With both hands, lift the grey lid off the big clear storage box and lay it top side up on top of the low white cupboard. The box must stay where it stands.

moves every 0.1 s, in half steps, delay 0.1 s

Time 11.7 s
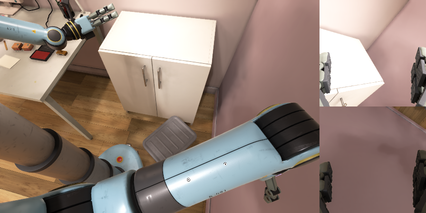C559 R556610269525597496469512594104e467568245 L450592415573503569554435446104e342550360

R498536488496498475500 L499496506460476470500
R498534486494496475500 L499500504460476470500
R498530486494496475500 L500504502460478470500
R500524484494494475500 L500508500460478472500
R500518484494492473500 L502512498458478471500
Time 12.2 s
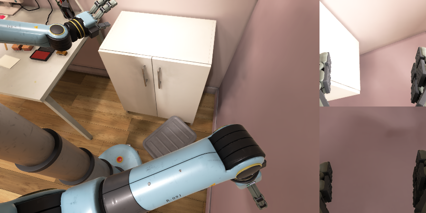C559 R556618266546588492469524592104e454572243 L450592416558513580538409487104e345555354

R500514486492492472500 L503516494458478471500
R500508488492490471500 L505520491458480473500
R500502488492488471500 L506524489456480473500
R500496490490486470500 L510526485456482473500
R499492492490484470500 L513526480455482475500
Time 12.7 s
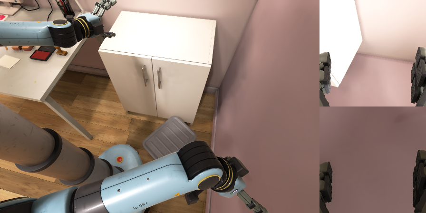C559 R556620262569572492469539586104e441573240 L452598413549533581511406532104e350559349

R499488496490482470500 L514530476453482477500
R498482498491480468500 L519532470451484476500
R495476503491478468500 L521532467451484476500
R493472509489476468500 L523532465451486478500
R492470515489474466500 L526532459450486480500
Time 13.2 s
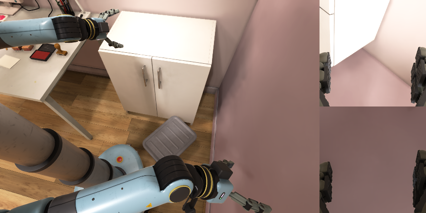C559 R555615263587549502467557575104e431573235 L458606405546557568484430570104e355562347

R489468519489472466500 L529532456450488482500
R484464524489468466500 L530530452448490482500
R479462531489464466500 L530528448446490484500
R472462538489460468500 L530526446445490488500
R465462543489458468500 L531524444447492490500
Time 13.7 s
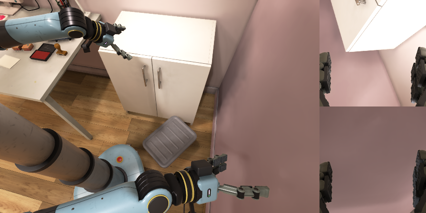C559 R550605271594522526466575558104e423573229 L466614392550576541467474591104e360565349

R461462545487456468500 L530520446447494492500
R452468547486454470500 L526516447447496492500
R446474548488452472500 L522512451448496494500
R440478546488450474500 L517508454450496498500
R437484541488450474500 L516504458453498501500
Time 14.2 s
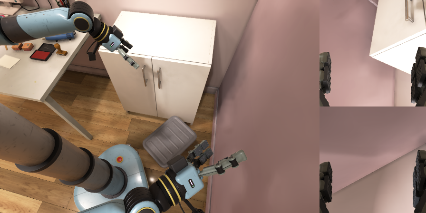C559 R536598283578504562469589533104e419571222 L473618378554584504461520590104e365566357

R433490538487450476500 L514500464455498503500
R428496532485448478500 L508498471455498503500
R425502525485448481500 L504496476457498506500
R423508517484448483500 L502490484459498506500
R424512509484446483500 L500486490460498508500
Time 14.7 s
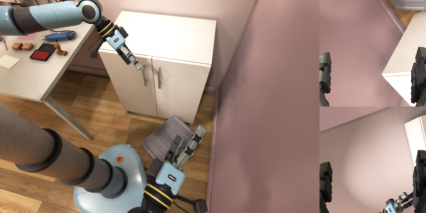C559 R516598291542503591478597508104e420570214 L475617369551581471458553574104e369565368

R427516499484448485500 L498486498462496508500
R435518490486452488500 L497486504466496509500
R447516488487462492500 L497486508472498508500
R463514488489472494500 L497488508481498505500
R481508491492484497500 L499492506489498504500
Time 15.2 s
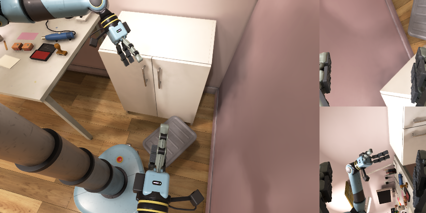C559 R499602290506513599488599488104e425570207 L475614370547574451451568555104e372562378

R495502495 L498496502
R500500498500498500500
hold
L500500500
R500500500 L500502500
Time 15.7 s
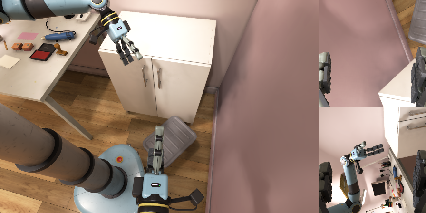C559 R499603289503514599489598486104e425570206 L475613370546573450450568554104e372561379

R500506500e500508500 L500506500e500506500
R500514500e500516500 L500514500e500514500
R500520500e500522500 L500520500e500522502
R500526500e500528500 L500526500e500528502
R500532500e500534500 L500532500e500534502
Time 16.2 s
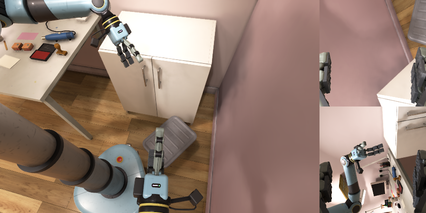C559 R499607289503514599489598486104e425574206 L475618370546573450450568554104e372566379

R500540500e500540500 L500540500e500540500
R500546500e502542502 L500546500e500544498
R500550500e501544504 L500550500e503544496
R500546500e502542502 L500548500e501544496
R500544500e502542500 L500544500e500542498
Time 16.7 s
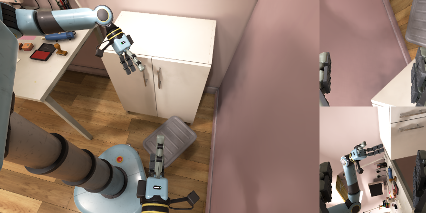C559 R499620289503514599489598486104e426586207 L475630370546573450450568554104e372577378

R500540500e500542500 L500540500e500540500
R500540500e500542500 L500540500e500540502
R500540500e500542500 L500540500e500540502
R500542500e500542500 L500542500e500540500
R500542500e500540500 L500542500e500540500
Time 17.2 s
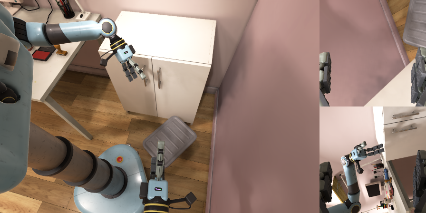C559 R499631289503514599489598486104e426597207 L475642370546573450450568554104e372589378

R498540500e500540500 L498540500e500540500
R500538500e500540498 L498538500e498538502
R500538500e500540498 L500538500e500540502
R500542500e500542500 L500542500e500542500
R500542500e500542500 L500540500e500542502
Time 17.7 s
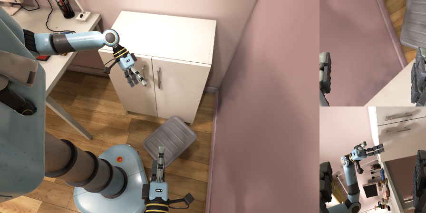C559 R499642289503514599489598486104e426608207 L475653370546573450450568554104e372600379

R500542500e500542500 L500542500e500542500
R500542498e500540498 L500542500e500540500
R500540498e500540498 L500540498e500540500
R500538500e500540500 L500538498e500540502
R498538500e500540500 L498538500e499540504
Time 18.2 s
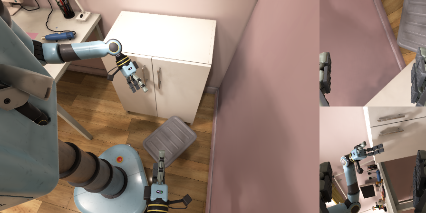C559 R499654289503514599489598486104e426619207 L475664370546573450450568554104e372611379

R498542500e500540500 L498542502e500540502
R500542500e500540500 L500542500e500540502
R500540500e500542500 L500540500e500540502
R500540500e500542500 L500540500e500540502
R500542500e502542500 L500544500e500540500
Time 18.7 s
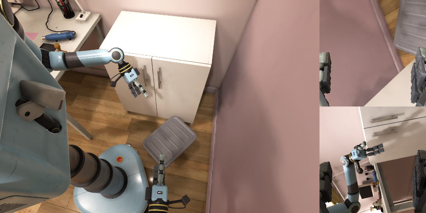C559 R499665289503514599489598486104e426630207 L475676370546573450450568554104e372621379

R500540500e502540500 L500540498e500540502
R500540500e500540500 L500540500e500540502
R500540500e500540498 L500540500e499538504
R500540500e500540498 L500540500e499540504
R500542500e500540498 L500540500e499540504
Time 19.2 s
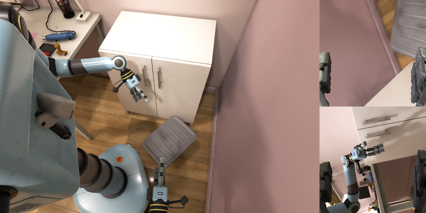C559 R499676289503514599489598486104e426641207 L475687370546573450450568554104e372632380

R500542500e500540500 L500542500e500540502
R500540500e500540498 L500540500e500538502
R500540500e500540498 L500540500e500538502
R500540498e500540498 L500540500e499538504
R500540498e500540498 L500540500e499538504
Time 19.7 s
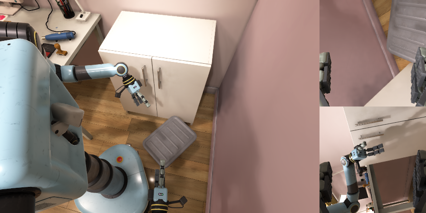C559 R499687289503514599489598486104e426652206 L475698370546573450450568554104e372643381

R500540500e500540498 L500538500e499538504
R500534500e500540498 L500534500e499536508
R500526500e499536496 L500528500e496532512
R498520500e499526496 L500520500e499522508
R500514500e500514500 L500512500e500514502
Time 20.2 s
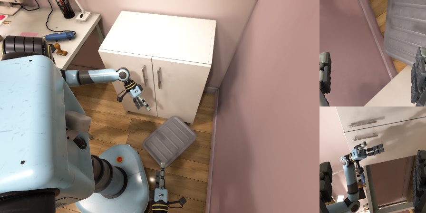C559 R499696289503514599489598486104e426662206 L475706370546573450450568554104e371652383

Re502506502 L500506500e500506500
R500502500
hold
hold
hold
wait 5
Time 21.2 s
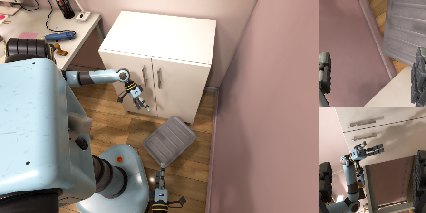C559 R499696289503514599489598486104e426662206 L475707370546573450450568554104e371652383

hold
R500504500 L500504500
R500512500e500510500 L500512500e500510500
R498520500e500520500 L500520500e500520502
R498530500e500530498 L498530500e499528504
R500538500e502536498 L498538500e499534504
R500546500e502540500 L498546498e500540502
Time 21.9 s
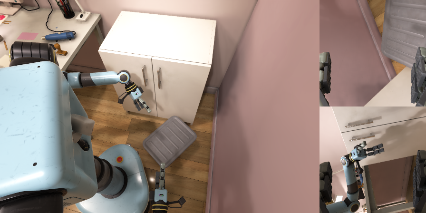C559 R498702289503514599489598486104e426668206 L474713370546573450450568554104e371658383

R500552500e504542503 L500552500e502544498
R498552500e504540503 L500550500e504542501
R500544500e502538500 L500544500e502538502
R500540500e502538498 L498540500e501536504
R500540498e502538498 L498542500e501536504
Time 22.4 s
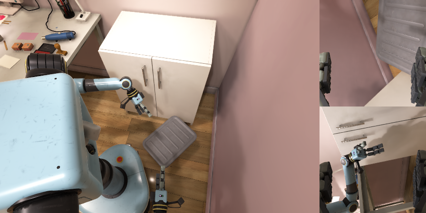C559 R498715289503514599489598486104e427679206 L474726370546573450450568554104e372669383

R500540498500500502500e502538498 L500540500e501536506
R500540500e502538498 L500540500e501536506
R498540500e500538500 L498540500e501536506
R498538500e500536498 L498538498e501534508
R500540500e502538498 L500540498e501536506
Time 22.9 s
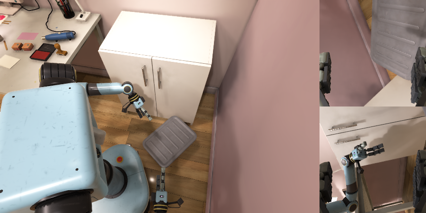C559 R498726289503514599488598486104e427689206 L474737370546573450450568554104e372678385

R500544500e502540500 L500544500500500502500e503538507
R500544500e502540500 L500544500e503538507
R500544500e502538500 L500542500e501536506
R500540500e502536498 L500540500e499532508
R500538500e502536498 L500538500e498532510
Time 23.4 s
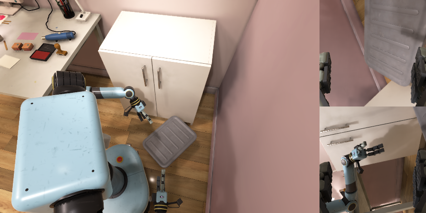C559 R498738289503514599488598486104e428700205 L474749370545574450450568554104e372688386

R500538500e502536498 L500540500e500532510
R500540500e502538498 L500542500e501532508
R500542500e502538498 L500542500e501532508
R500542500e502538500 L500540500e501532508
R500540500e502536498 L500538500500500498500e500530510
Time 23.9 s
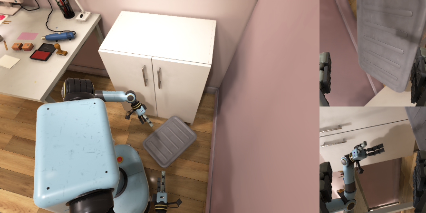C559 R498749289503514599488598486104e429710205 L474760370545574450450568554104e372697389

R500540500e502536498 L502538500e500530510
R500536500500500498500e503536496 L502536500e502530512
R502526500e501532494 L502528500e501522520
R502516500e501522494 L502518500e500514516
R502508500
